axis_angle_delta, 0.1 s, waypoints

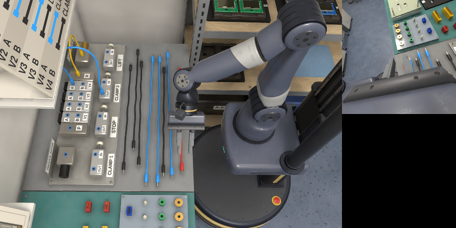R 344 171 152, 0 73 -68, 100 0 0, 23. Base. Camera 426 545 1073, -4 -48 -88, -100 1 4

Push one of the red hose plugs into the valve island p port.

position: 0.0 0.0 -4.0; rotation: -0.65 0.36 0.67 0.4
base: 0.0 0.0 0.0
